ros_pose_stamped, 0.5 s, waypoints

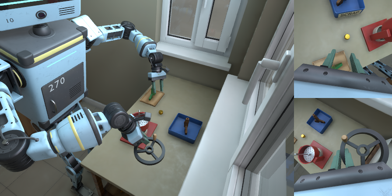R 581 -63 236, 36 38 -85, 73 -69 -1, 13. L 425 403 122, 29 -33 -90, -52 -84 14, 46. Base. Camera 808 -501 877, -35 68 -64, 88 47 2
right_pose: {position: {x: 0.5809, y: -0.0629, z: 0.2365}, orientation: {x: -0.884, y: -0.380, z: -0.249, w: 0.110}}
right_gripper: {position: 0.0127}
left_pose: {position: {x: 0.4252, y: 0.4027, z: 0.1221}, orientation: {x: 0.941, y: -0.252, z: 0.187, w: 0.124}}
left_gripper: {position: 0.0458}
base: {forward: 0.0000, left: 0.0000, turn_left: 0.000}

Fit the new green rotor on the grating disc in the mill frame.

right_pose: {position: {x: 0.5808, y: -0.0629, z: 0.2369}, orientation: {x: -0.884, y: -0.380, z: -0.249, w: 0.109}}
right_gripper: {position: 0.0003}
left_pose: {position: {x: 0.3788, y: 0.4232, z: 0.1289}, orientation: {x: 0.984, y: 0.028, z: 0.176, w: 0.018}}
base: {forward: 0.0000, left: -0.0001, turn_left: 0.000}
